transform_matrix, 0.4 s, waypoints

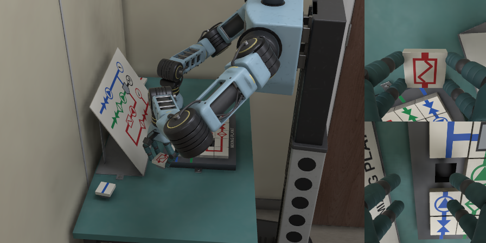R 363 0 852, 0 0 -100, -99 -11 0, 54, tips 18 -35 131, 19 35 131, -19 35 131, -19 -35 131. L 344 200 865, 0 0 -100, 95 -31 0, 43, tips 19 29 130, 19 -30 131, -19 -30 131, -19 29 131. Base. Camera 20 1350 1808, 18 -81 -56, -98 -21 -1
right matrix: 0.110 -0.994 -0.002 0.363 -0.994 -0.110 0.004 0.000 -0.004 0.001 -1.000 0.852; gripper: 0.054; thumb: 0.018 -0.035 0.131; index: 0.019 0.035 0.131; middle: -0.019 0.035 0.131; ring: -0.019 -0.035 0.131
left matrix: 0.314 0.949 0.004 0.344 0.949 -0.314 0.000 0.200 0.001 0.003 -1.000 0.865; gripper: 0.043; thumb: 0.019 0.029 0.130; index: 0.019 -0.030 0.131; middle: -0.019 -0.030 0.131; ring: -0.019 0.029 0.131
base: 0.000 0.000 0.000

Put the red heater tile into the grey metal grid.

right matrix: -0.313 -0.950 -0.003 0.399 -0.950 0.313 -0.003 -0.149 0.003 0.002 -1.000 0.855; index: 0.019 0.034 0.131; middle: -0.019 0.034 0.131
left matrix: 0.175 0.985 -0.003 0.310 0.985 -0.175 0.000 0.147 -0.001 -0.003 -1.000 0.865; gripper: 0.028; thumb: 0.019 0.015 0.126; index: 0.019 -0.005 0.123; middle: -0.019 -0.006 0.124; ring: -0.019 0.006 0.123
